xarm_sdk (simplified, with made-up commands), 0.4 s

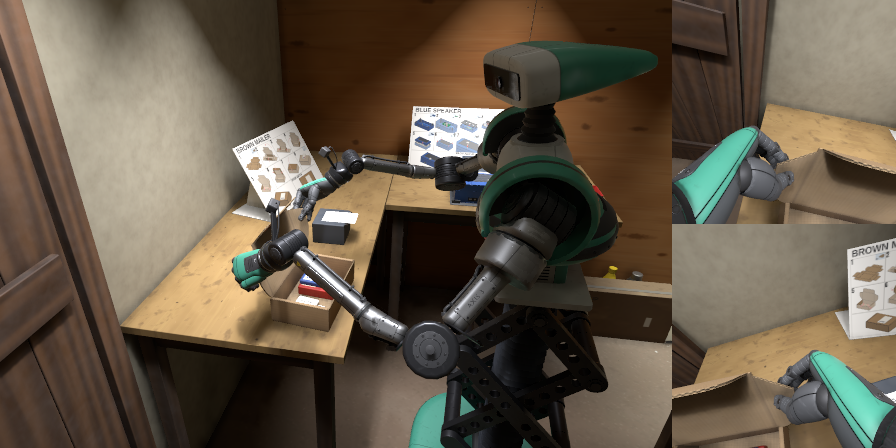R 611 -108 976, 16 70 -70, 91 -38 -18, 0, tips 16 41 124, 23 53 125, 5 53 124, -12 52 122, -28 50 109. L 612 182 977, 18 -70 -69, -91 -39 17, 0, tips 15 -41 124, 20 -53 125, 5 -52 125, -13 -52 121, -27 -50 109. Base. Camera 160 996 1572, 26 -85 -46, -96 -29 -1
right.set_servo_cartesian([611.2, -108.2, 975.9, -165.7, -44.0, 57.0])
right.set_gripper_position(0)
right.move_thumb(15.7, 40.8, 123.7)
right.move_index(22.7, 52.7, 125.4)
right.move_middle(4.8, 52.9, 124.3)
right.move_ring(-12.1, 52.3, 122.0)
right.move_little(-28.0, 50.4, 109.5)
left.set_servo_cartesian([612.1, 181.6, 977.0, 166.4, -44.7, -57.0])
left.set_gripper_position(0)
left.move_thumb(15.3, -40.7, 123.6)
left.move_index(20.0, -52.7, 124.8)
left.move_middle(4.6, -52.3, 124.8)
left.move_ring(-12.8, -51.8, 121.0)
left.move_little(-27.0, -50.5, 109.2)
base.move(0.0, 0.0, 0.0)

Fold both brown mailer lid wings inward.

right.set_servo_cartesian([597.8, -95.3, 979.2, -168.5, -41.6, 41.2])
right.move_thumb(19.9, 73.2, 106.3)
right.move_index(19.3, 33.8, 115.5)
right.move_middle(4.9, 45.8, 120.8)
right.move_ring(-11.7, 46.6, 119.9)
right.move_little(-27.9, 50.4, 109.5)
left.set_servo_cartesian([599.2, 168.3, 979.7, 169.3, -42.7, -41.3])
left.move_thumb(19.3, -72.2, 107.6)
left.move_index(19.7, -34.7, 115.2)
left.move_middle(5.0, -42.3, 119.1)
left.move_ring(-11.5, -47.0, 119.6)
left.move_little(-27.1, -51.2, 109.1)
base.move(0.1, 0.2, 0.0)
